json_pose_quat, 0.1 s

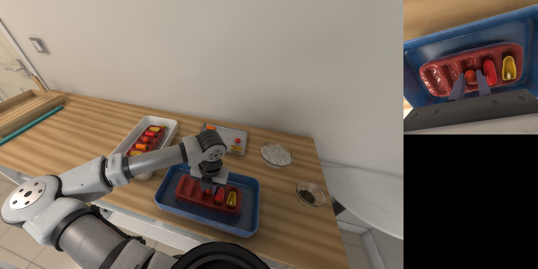R 529 75 36, 0 0 -100, -3 -100 0, 26. Base. Head 16 43. Camera 250 22 561, 70 20 -68, 27 -96 0
{"arm": {"position": [0.529, 0.075, 0.036], "rotation": [0.002, 1.000, -0.014, 0.000], "gripper": 0.026}, "base": [0.000, 0.000, 0.000], "head": [0.273, 0.749]}

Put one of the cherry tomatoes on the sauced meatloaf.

{"arm": {"gripper": 0.032}, "head": [0.272, 0.749]}
